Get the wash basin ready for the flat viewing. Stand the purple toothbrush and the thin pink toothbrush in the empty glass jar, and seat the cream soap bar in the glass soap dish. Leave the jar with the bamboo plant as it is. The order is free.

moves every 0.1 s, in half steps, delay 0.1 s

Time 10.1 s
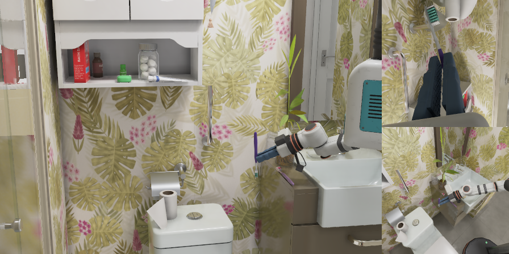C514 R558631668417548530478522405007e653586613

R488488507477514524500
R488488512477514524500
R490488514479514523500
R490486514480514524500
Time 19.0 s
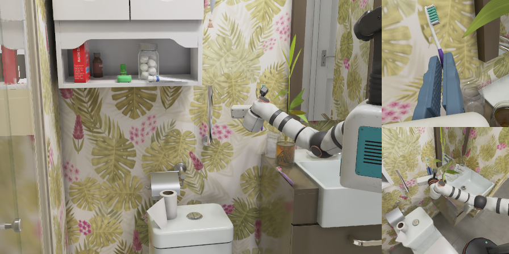C514 R570592723530490595595493470007e603606623

Re500528507
Re500526507
Re500524507
Re497524507
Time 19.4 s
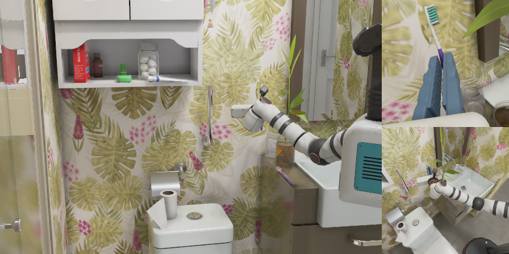C514 R570592723529490595595493470007e603612624

Re497524507
Re497524507
Re497524507
Re494524506
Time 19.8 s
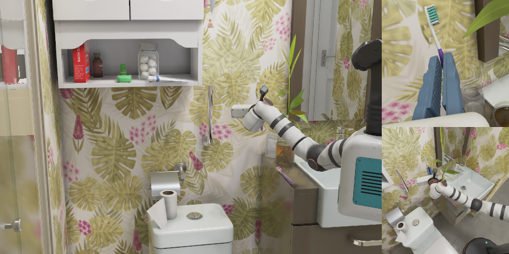C514 R570592723530490595595493470007e602618626

R502498496e494524506
Re494522506
R501498497e493520504
Re491520505
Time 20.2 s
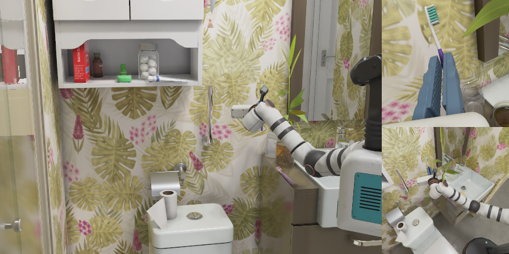C514 R570592723530490595595493470007e601623627

Re491520505
Re493516504
Re495512503
Re497510502
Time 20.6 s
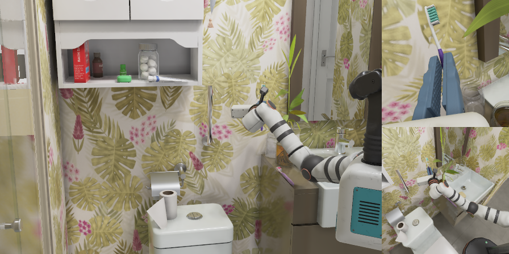C514 R570592723530490595595493470007e598627628

Re497508502
hold
R501500497e498506501
hold
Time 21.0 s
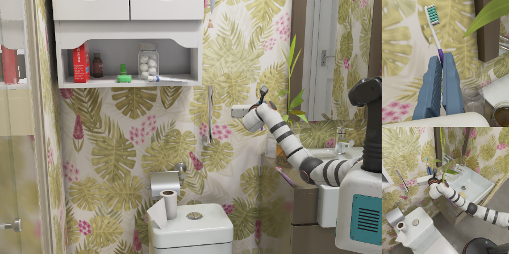C514 R570592723529490595595493470007e598629628

hold
hold
hold
R504500507504500495500
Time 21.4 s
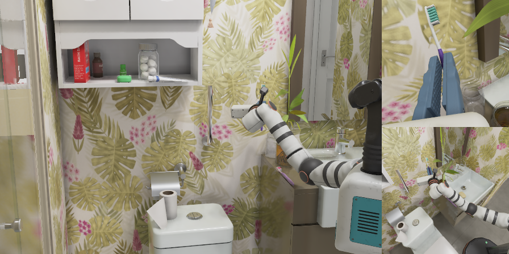C514 R570592723529490595595493470007e597630628

R506500517509502488500
R509500530515502482500
R512500535519500477500
R517504539520500476500
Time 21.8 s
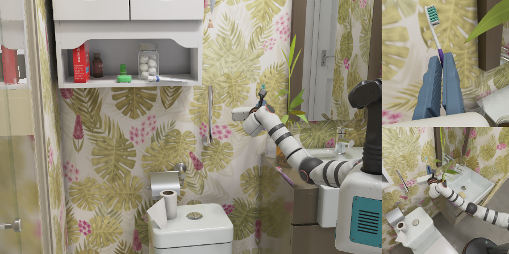C514 R571592728529479593594486468007e597629628

R520510540518500475500
R521520534514498477500
R523530526511498484500
R519542512506502494500
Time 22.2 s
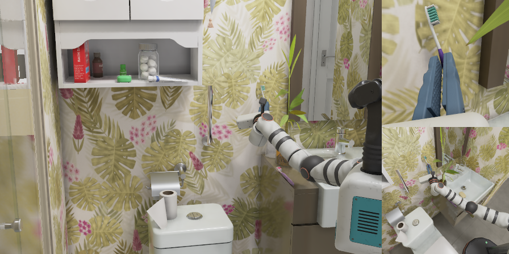C514 R576596737524463590590474465007e598627629

R512550500503504501500
R509552492500504504500
R510554489501504509500
R509554485502504511500
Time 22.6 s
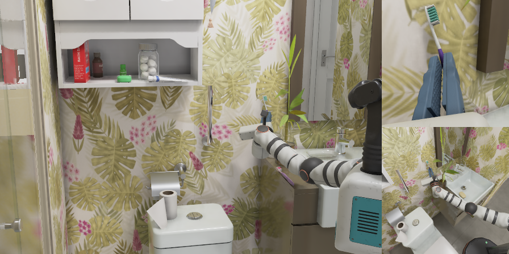C514 R578608738526462589589475463007e598629628

R506550482503502512500
R507540484502500511500
R506532487503498508500
R505522490504498507500
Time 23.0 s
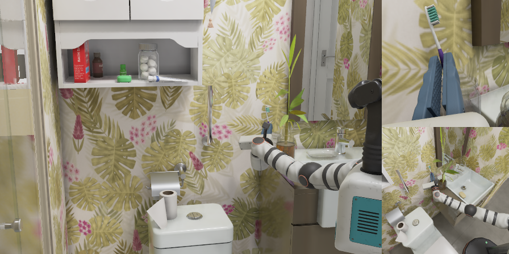C514 R579618735529462588591483462007e597632627

R504516491505498504514
hold
hold
hold
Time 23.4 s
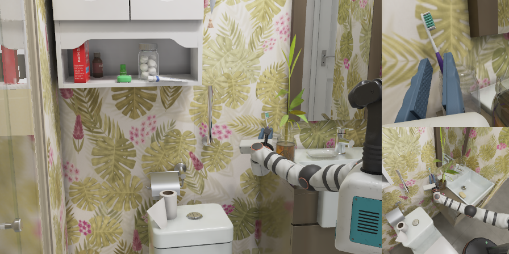C514 R580622735529461587592486463022e596634626

hold
hold
R492492491500500496500
R480486487502500492500
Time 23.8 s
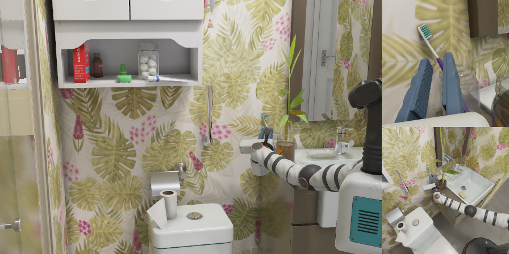C514 R580621734529461587592486463022e596634626

R471482483503500486500
R463476478505500481497
R452472471508500471500
R441466466513500464500
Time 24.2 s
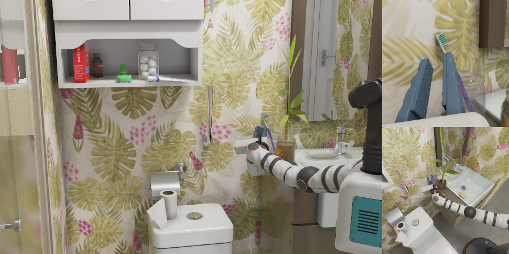C514 R572617731524455586589475462022e595635625

R433464459518500456500
R428464455519500451500
R428468453521498450500
R432470450524498452500
